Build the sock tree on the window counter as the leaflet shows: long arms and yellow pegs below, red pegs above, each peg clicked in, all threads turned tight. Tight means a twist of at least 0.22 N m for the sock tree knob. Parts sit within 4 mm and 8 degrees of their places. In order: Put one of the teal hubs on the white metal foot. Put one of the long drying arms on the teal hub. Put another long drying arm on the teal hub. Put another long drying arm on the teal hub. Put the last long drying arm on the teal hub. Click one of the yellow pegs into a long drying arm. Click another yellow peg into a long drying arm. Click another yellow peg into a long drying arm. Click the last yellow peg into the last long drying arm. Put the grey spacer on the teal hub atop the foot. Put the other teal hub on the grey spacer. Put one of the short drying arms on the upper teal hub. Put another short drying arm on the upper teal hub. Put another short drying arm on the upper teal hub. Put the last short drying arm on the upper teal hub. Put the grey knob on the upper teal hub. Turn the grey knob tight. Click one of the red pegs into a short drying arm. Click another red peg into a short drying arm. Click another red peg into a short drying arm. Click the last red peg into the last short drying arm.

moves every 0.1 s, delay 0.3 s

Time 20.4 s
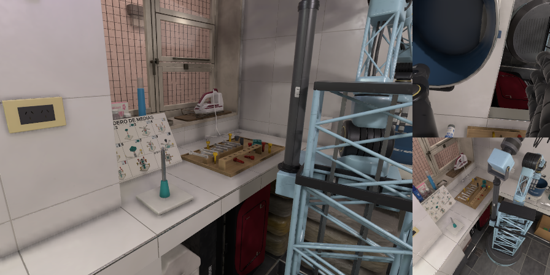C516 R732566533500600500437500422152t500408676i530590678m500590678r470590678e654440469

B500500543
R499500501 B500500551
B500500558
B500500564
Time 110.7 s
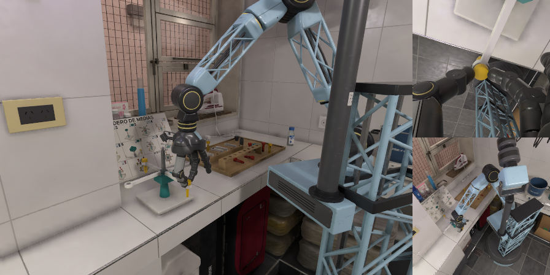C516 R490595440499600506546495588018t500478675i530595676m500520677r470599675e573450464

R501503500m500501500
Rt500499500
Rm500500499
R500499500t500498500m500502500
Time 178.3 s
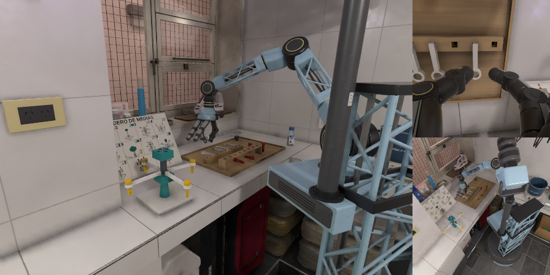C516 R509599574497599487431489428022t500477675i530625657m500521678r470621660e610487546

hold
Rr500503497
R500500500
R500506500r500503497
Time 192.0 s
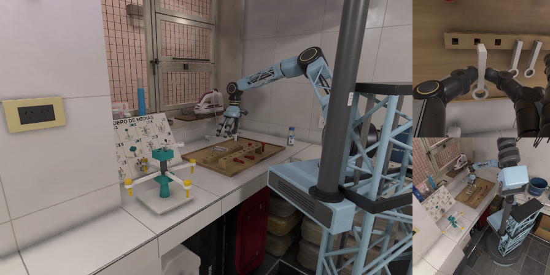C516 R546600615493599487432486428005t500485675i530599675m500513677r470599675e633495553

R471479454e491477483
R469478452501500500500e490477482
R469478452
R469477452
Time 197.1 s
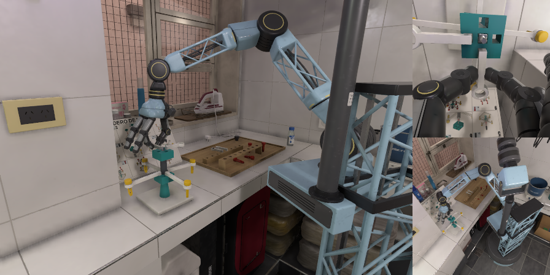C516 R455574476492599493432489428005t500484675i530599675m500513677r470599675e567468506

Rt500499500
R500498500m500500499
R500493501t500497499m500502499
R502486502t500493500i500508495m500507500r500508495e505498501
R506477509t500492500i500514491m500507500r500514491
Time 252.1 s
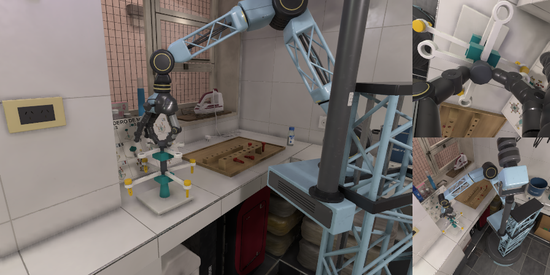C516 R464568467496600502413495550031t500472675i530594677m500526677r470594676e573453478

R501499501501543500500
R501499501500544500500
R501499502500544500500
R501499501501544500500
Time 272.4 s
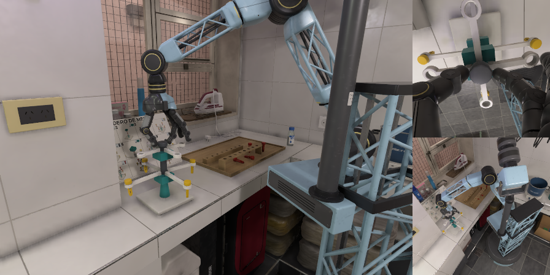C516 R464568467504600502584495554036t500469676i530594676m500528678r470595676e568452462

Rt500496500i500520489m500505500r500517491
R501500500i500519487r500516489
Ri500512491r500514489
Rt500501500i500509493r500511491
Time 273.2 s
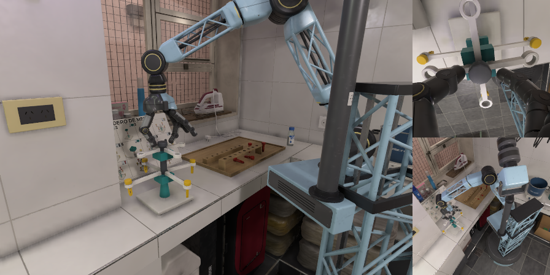C516 R465568467504600502584495554048t500463676i530623658m500534678r470622659e568452462

R511470512
R523472525t500503500m500497500
R535487537500499499500t500504500m500496500
R543501546500499499500
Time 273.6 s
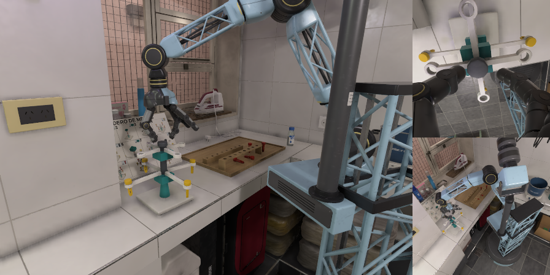C516 R466562468504600503584495554047t500464676i530624657m500534678r470625657e570451462

R544507548i500499501m500497500
R544507548t500509498i500495504m500487497r500495505
R544508548501499499500t500500501i500499500m500500501r500501500
R544509548t500506499i500498502m500492498r500497502
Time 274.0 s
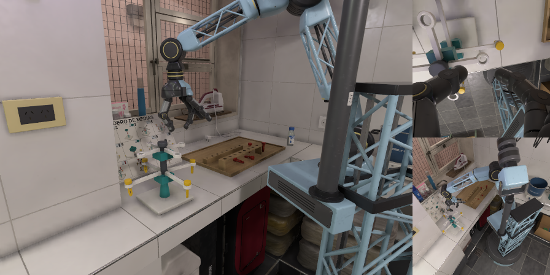C516 R481558485504600503583495555041t500467676i530625657m500531678r470625657e582446463

R544509547t500497501i500503497m500505502r500502498
R545509548r500502498
R544510548r500503497
R544511547500499499500i500505496r500505496
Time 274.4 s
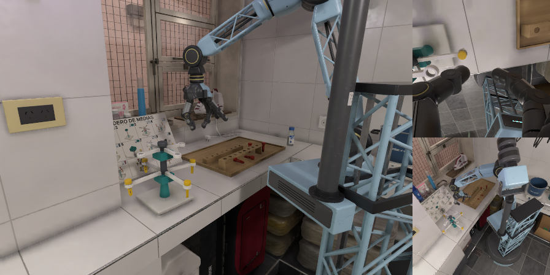C516 R500561505504600503583495556030t500471675i530623658m500525677r470621660e593442465

R544511547i500505496r500505496
R544512547
R543513547r500502498
R543514547501499499500
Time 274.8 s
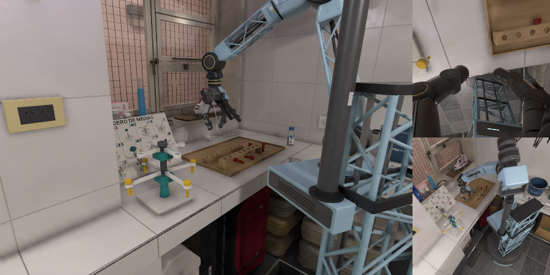C516 R519566526504600502582495557037t500469676i530621660m500529678r470621660e600441467

R543515547
R544516546
R543517546
R543517547501500500500
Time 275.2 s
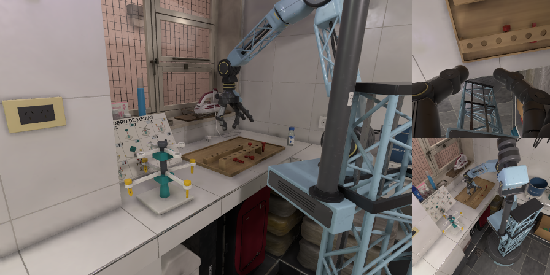C516 R538572546505600503582495558037t500469676i530625657m500529678r470625657e602441472

R542518546
R543519546
R542519546501499499500
R542519546
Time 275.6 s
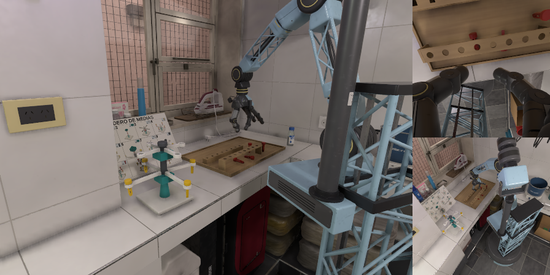C516 R556579566505600503581495558037t500469676i530625657m500529678r470624657e602444481

R542519546
R542519546502500500500
R543519546e510516535
R540520542e511518535
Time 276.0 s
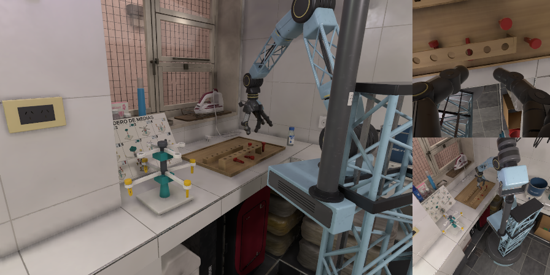C516 R574588586505600503581494559037t500469676i530625657m500529678r470624657e602448495

R534521537501500500500
R523520526
R511517513
R502512504
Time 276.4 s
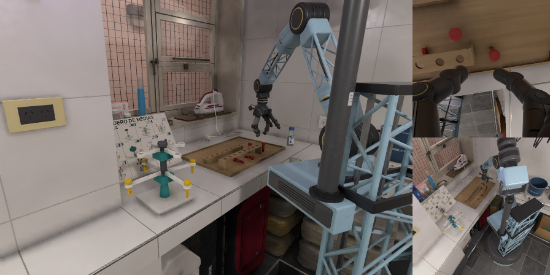C516 R592596604505600503581494559037t500469676i530625657m500529678r470624657e606455510

R499506500
hold
hold
hold
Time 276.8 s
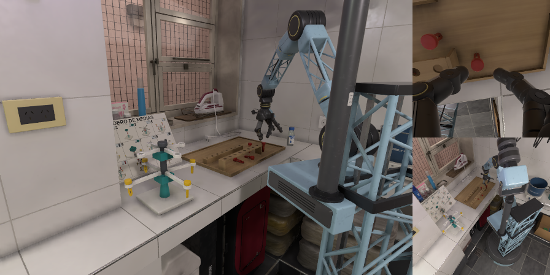C516 R597603610505600504581494559037t500469676i530625657m500529678r470624657e607461518

hold
hold
R499499500
hold
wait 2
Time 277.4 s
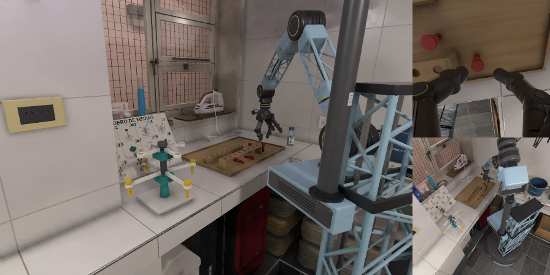C516 R597603610505600504581493559037t500469676i530625657m500529678r470624657e607461518

R500504498
R500509496
R500513497
R500514499t500501500m500498500
R500513500t500505500m500494500
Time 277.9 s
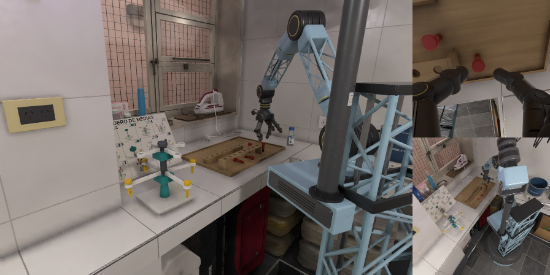C516 R596604609505600504581493559037t500469676i530625657m500529678r470624657e607461518

R500510499t500508500m500491500
R500505499t500511500m500494500
R500502500500499499500t500505500m500494500
Rt500505500m500496500
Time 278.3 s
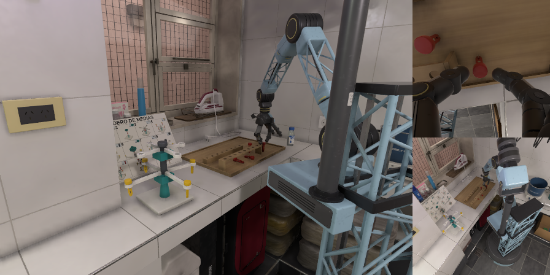C516 R596609609505600504581493559032t500471676i530625657m500526678r470624657e606463521

R500500500500500500500t500505498i500498501m500488496r500498502
Rt500512495i500495504m500478490r500493506
R500500500t500516493i500493506m500472487
R499496500i500492506m500474488r500492506
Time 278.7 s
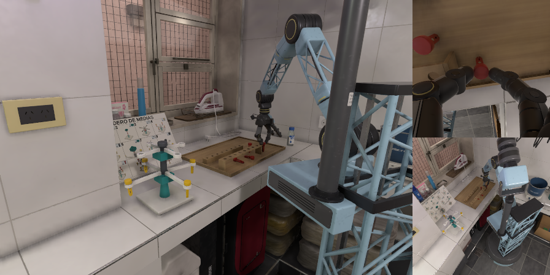C516 R596610609506600504580493559021t500477676i530625657m500521679r470624657e605463521

R500490500t500516493i500492506m500473488r500492506
R500482500t500517493i500492506r500492506
R500475500i500492505m500472487r500492505
R500471500i500492505r500492505
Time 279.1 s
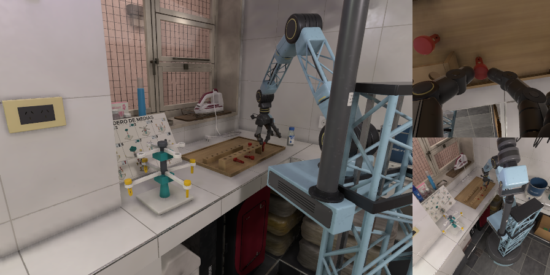C516 R596609609506600504580493559018t500478675i530616664m500519678r470616664e605463521

R501470499i500492505r500492505
R500477500i500492505r500492505
R500486500i500492505r500493504
R500494501i500493504
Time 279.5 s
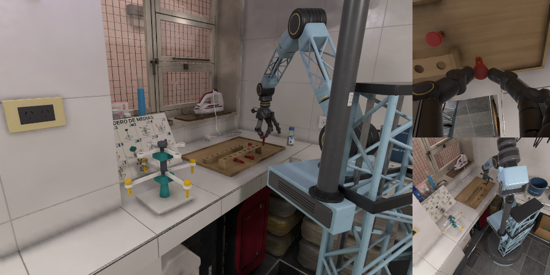C516 R596598609505600505580493559018t500478675i530607670m500519678r470607670e607459516

hold
R500500500
Rr500498501
R500499499
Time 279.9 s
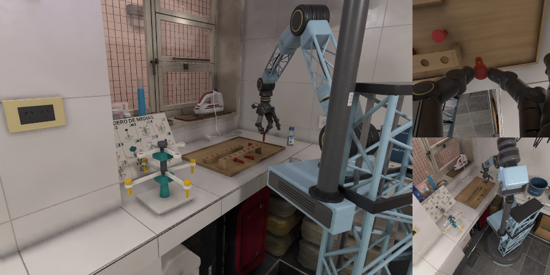C516 R596593609505600504580493559018t500478675i530599675m500519678r470599675e607457513

R498494498
R495489496
R484486487
R472485476
R461483466
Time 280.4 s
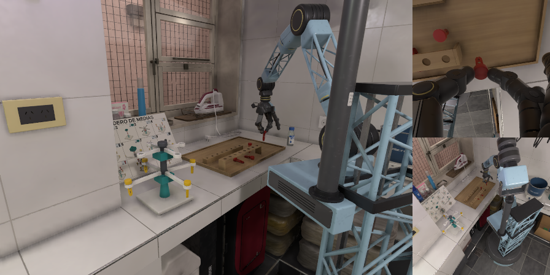C516 R596591608505600504580493559018t500478675i530597676m500519678r470598675e607456512

R456483462499500499500
R454482461
R453482461
R454482460
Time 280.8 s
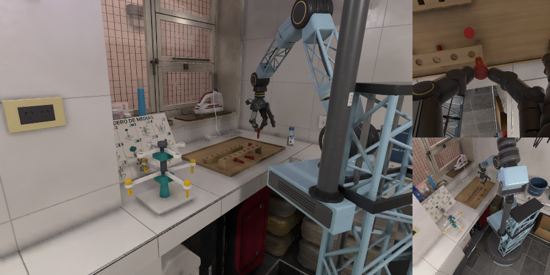C516 R583585597506600505580493559018t500478675i530597676m500519678r470598676e605452503

R454483460
R453483461
R453483461499500499500
R454483461
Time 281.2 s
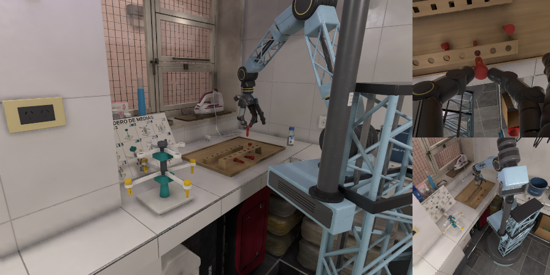C516 R563577580507600504580492559018t500478675i530597676m500519678r470598676e602447490

R453484461
R453485460
R453486460499499500500
R453486460
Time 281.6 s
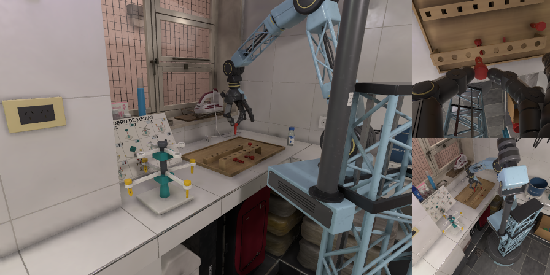C516 R543570563508600504580491559018t500478675i530597676m500519678r470598676e599444481

R453487460
R453488460499500500500
R453489460499500499500e486503498
R452489460
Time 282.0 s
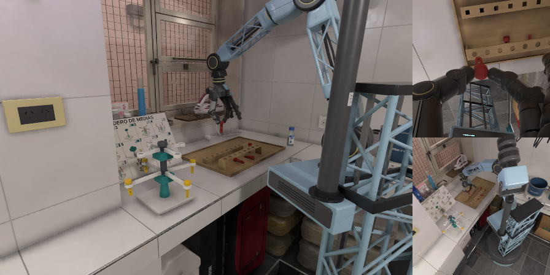C516 R522564546508600504580491560018t500478675i530597676m500519678r470598676e596444475

R453490460
R452490459
R452491459
R452492460499500500500
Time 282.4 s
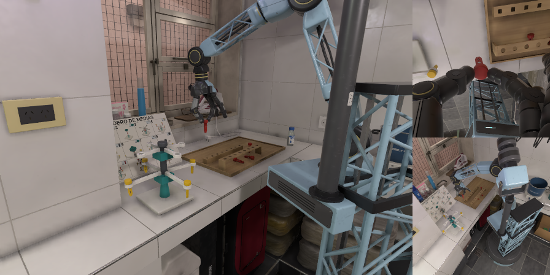C516 R502559528509599503580490560018t500478675i530597676m500519678r470598676e589445473

R453493459
R453493459500500500500
R453492459
R452492459499499500500
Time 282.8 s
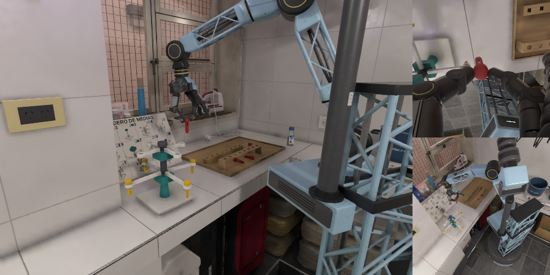C516 R481555511510599503580490560018t500478675i530597676m500519678r470598676e579448472

R453493461
R458497465500500500500
R466502471
R480508482
